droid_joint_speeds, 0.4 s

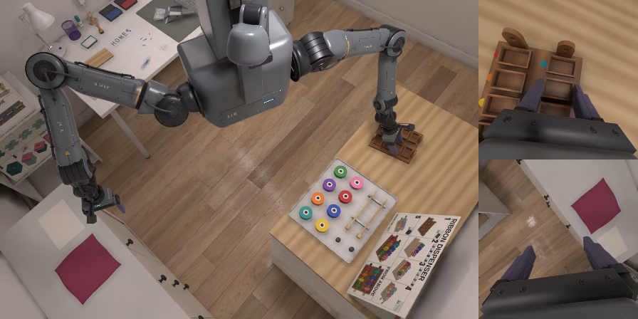R joints 39 134 -81 127 -39 3 -88, 150 -613 350, 13 -11 -99, -5 -99 11, 94. L joints -18 76 -51 81 11 -19 -69, 250 655 32, 44 32 -84, 59 -81 0, 57. Torso joints 768. Base. Camera 689 -201 1472, -43 9 -90, 38 92 -9

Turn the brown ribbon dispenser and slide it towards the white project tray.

[0.00, 0.00, 0.00, 0.00, 0.00, 0.00, 0.00, 0.00, 0.15, -0.12, 0.22, 0.09, -0.51, -0.55, 0.57, 0.50, 0.000, 0.000, 0.000, 0.000]
